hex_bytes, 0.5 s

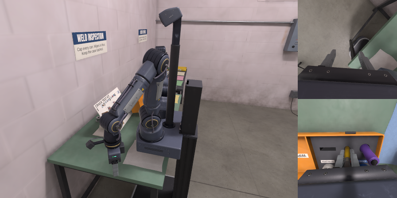R 112 730 1433, 1 100 0, -17 0 -98, 15. L -137 565 548, 0 100 0, -29 0 96, 66. Base. Camera 804, 1 40 92, 100 -2 0

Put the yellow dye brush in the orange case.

802802868800800800E2780080080080080080065F800800800
